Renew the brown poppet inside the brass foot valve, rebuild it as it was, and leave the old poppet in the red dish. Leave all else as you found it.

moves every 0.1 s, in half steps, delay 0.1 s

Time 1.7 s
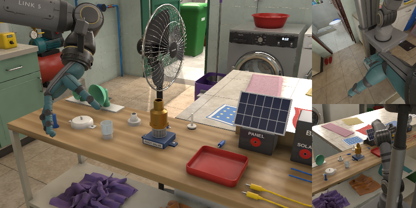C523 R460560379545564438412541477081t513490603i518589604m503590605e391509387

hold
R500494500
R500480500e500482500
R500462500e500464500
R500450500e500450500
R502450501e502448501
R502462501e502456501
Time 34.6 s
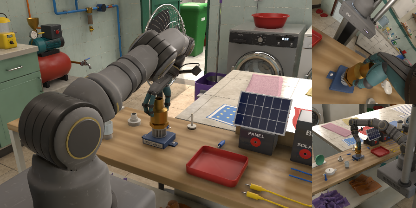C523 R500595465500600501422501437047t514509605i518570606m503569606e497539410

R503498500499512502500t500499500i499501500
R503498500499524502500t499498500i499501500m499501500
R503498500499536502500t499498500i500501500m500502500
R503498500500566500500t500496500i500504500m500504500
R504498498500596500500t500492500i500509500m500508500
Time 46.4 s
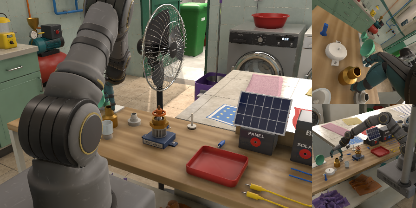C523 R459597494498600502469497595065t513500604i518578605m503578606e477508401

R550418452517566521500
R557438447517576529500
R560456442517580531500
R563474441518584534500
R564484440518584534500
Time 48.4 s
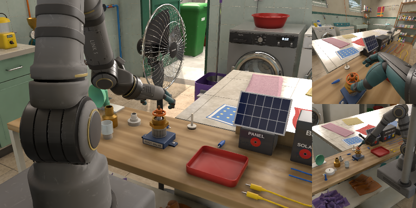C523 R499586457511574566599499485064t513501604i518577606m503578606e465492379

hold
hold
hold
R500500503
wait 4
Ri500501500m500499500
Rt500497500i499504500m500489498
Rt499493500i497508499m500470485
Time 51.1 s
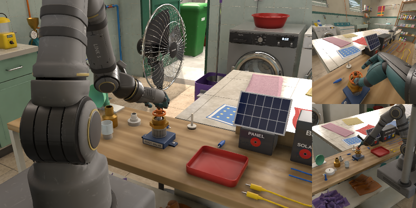C523 R500590460511574567599500485017t513518605i513559605m505537563e465494384

R503512509t500501500i500499500m500500499
R503512509t500503499i500498500
R504510508t501516496i501488497m500500499
R503508507t500501500i500501500m500500501
R504508505i499505501
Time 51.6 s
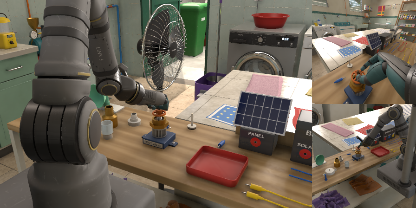C523 R500592462511574567599500485001t513529603i514549603m505536561e466496387

R502506504
R503506507
R503506507
R503506507
hold
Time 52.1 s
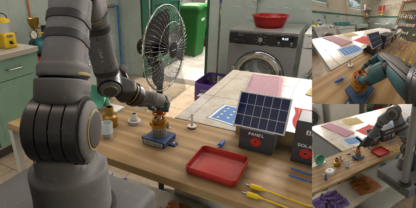C523 R500594464511574567599500485012t513522604i513557605m505537563e466497389

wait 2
Rt500503500i500498500
Rt500505500i500495500
hold
Rt500504500i501495500
Rt499500500i500499500
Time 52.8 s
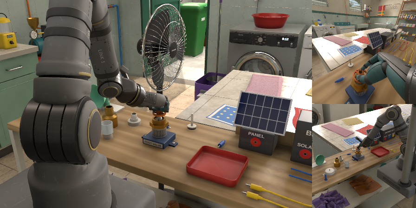C523 R501594464511574567599500485007t513525604i513553606m505537563e466497390

Rt500504499i501495499m500500499
Rt501508497i501491497m500500497
Rt501510497i501489496
Rt501510497m500500497
Rt501511497m500500497
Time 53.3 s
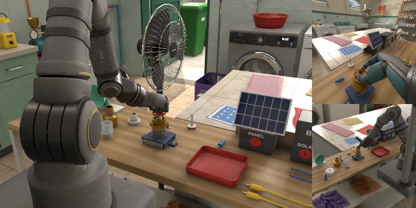C523 R501594464511574567599500485005t513526604i513551605m505537560e466497390

hold
Rm500500497
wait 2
R501488498m500500498
R501478498
R501468498
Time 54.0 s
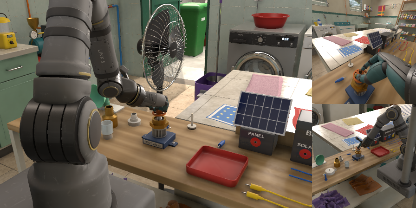C523 R501593464511574567599500485005t513526604i513551605m505537556e466497389

R503466500m500501498
R502464501
R498464499
R482460497
R463462494
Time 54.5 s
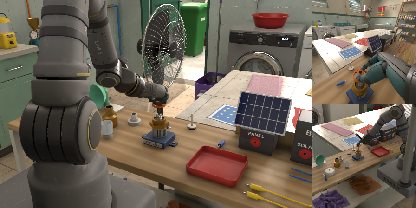C523 R500585464511574567599500485006t513526604i513551605m506538553e465494382

R435498492502496501500
R416546491499492502500
R410590489499488502500
R415612489500486500500
R420622488500486500500
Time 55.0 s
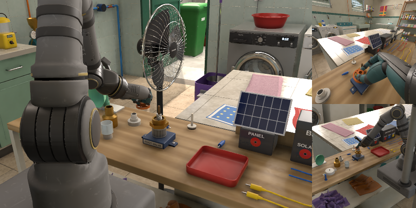C523 R484592462507574567599500490006t513526604i513551605m506538553e461496388

R429622490500486500500
R449608493
R472588495500494503500
R492558497
R501534498
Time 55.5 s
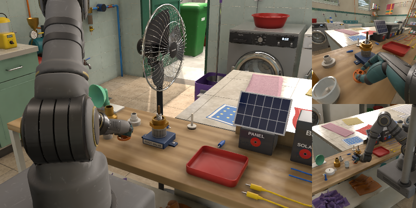C523 R472616460502573568600500497006t513526604i513551605m506538553e457510405

hold
hold
hold
R500500500500502500500t501508498i501493498
R500500500500504500500t500503499i500498499
R500500500500502500500t500499500i500501500
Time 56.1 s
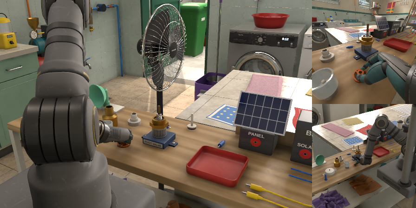C523 R472619460502573568600501497006t513526604i513552605m506538553e456512406

R503500500500498500500i500501500
R503500500500500500500t500498500i500501500
R502496497500502500500t500497500i500502500
R502480487t500494500i500506500m500500501
R504458476500498500500t500493500i500508500m500501503
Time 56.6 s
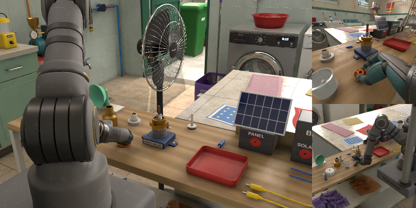C523 R472618460502573568600501496011t513523604i513554605m506538553e456511405

R515426474m500498506
R532400478500502500500m500498506
R567396491501508498500m500499506
R599410501503514500500
R624434511503516500500
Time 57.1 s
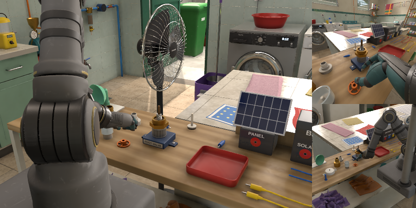C523 R477603455503573568600500495019t513517604i513562605m506536560e459499392

R626456515503518500500
R595490527
R556520539
R524530539501502498500
R511524527
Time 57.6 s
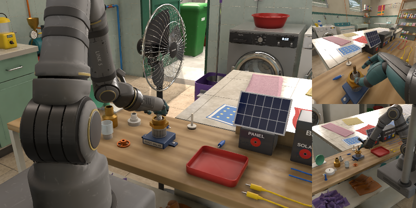C523 R500596461510572568599500485020t513517604i513562605m506537562e466498391

R504512512
hold
hold
hold
hold
hold
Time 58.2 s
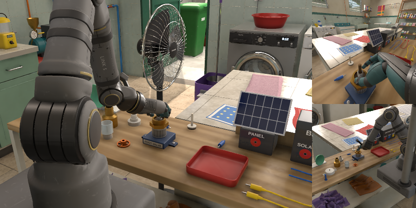C523 R500598464511572569599500485020t513517604i513562605m506537562e466500393

hold
Rt500505500i500496500
hold
R501498498i500496500
Rt500504500i500496500
Ri500496500
Rt500503500i500496500
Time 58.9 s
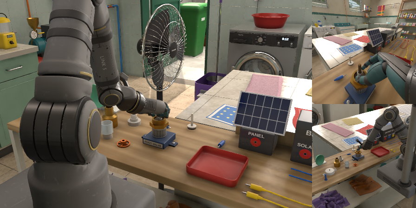C523 R500598464511572569599500485011t513523604i513556605m506537562e466500393

Rt500503500i500496500
Rt500503500i500496500
Rt500504500i500496500
Ri500495500
Rt500502499i500498499
